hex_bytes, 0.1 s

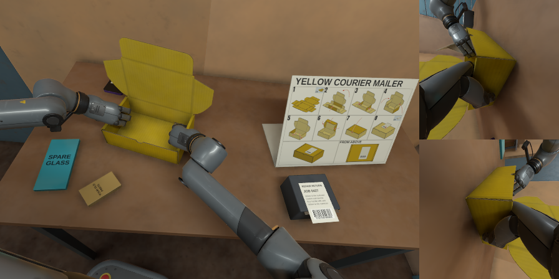R -10 625 471, 21 67 71, -96 0 28, 5, tips 18 35 123, 24 57 124, 6 57 124, -14 58 121. L -242 624 531, 17 78 60, -96 0 27, 5, tips 17 -37 123, 25 -59 124, 6 -58 125, -14 -59 121. Base. Camera 654, 9 80 60, 99 -11 0

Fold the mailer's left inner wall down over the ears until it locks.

7EA8007F27FF8697FAFFF7F97D580F800800800800800800800800800800800800800800800FFF7FE81280D8008008008007FC80C800800800800800800
